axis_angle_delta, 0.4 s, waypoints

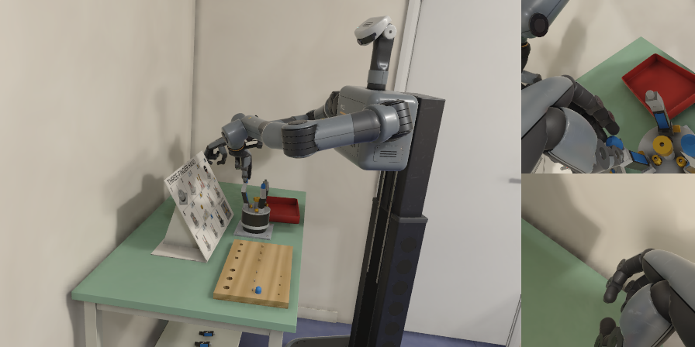R 527 -479 169, -1 0 -100, 94 -33 -1, 7, tips 17 30 107, 25 63 109, 6 44 75, -13 40 67. L 437 -162 215, -12 -2 -99, 30 95 -5, 14, tips 16 -32 124, 25 -62 125, 6 -62 124, -14 -43 56. Base. Camera 692 1313 679, -20 -94 -29, -98 18 8

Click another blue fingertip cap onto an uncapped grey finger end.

right position: 0.0 0.0 0.0; thumb: 0.0 0.0 0.0; index: 0.0 0.0 0.0; middle: 0.0 0.0 0.0; ring: 0.0 0.0 0.0
left position: -0.1 -0.1 1.2; rotation: 0.33 -0.94 -0.01 3.5; gripper: 2.2; thumb: 0.1 0.4 -0.1; index: 0.0 -0.3 -0.1; middle: 0.0 -0.4 0.0; ring: 0.0 0.2 0.8
base: 0.0 0.0 0.0
